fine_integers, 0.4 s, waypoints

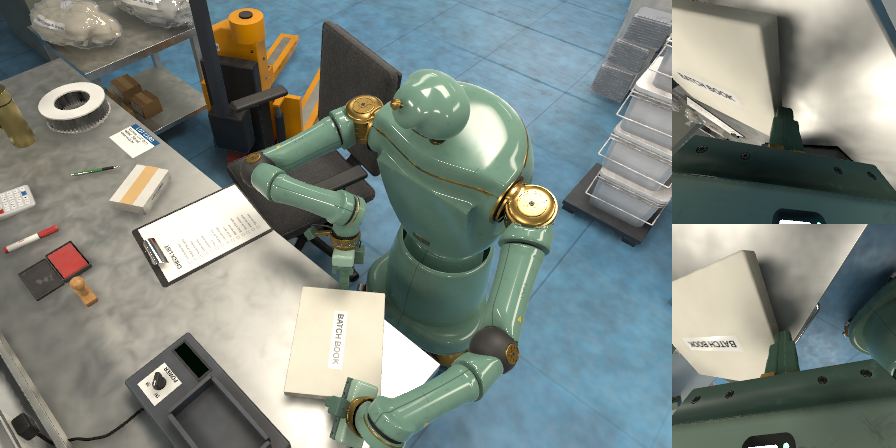R 487 -6 27, 26 23 -94, -75 -56 -35, 0. L 709 169 30, -2 -63 -78, 86 39 -34, 0. Camera 945 411 987, -46 -45 -76, -69 72 0
48741,-615,2681,-25118,12486,-1824,0,70894,16888,3001,13398,23492,-8426,0

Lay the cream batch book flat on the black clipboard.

49189,-320,5220,-24941,12332,-2024,38,70628,16416,5380,13488,23404,-8691,0
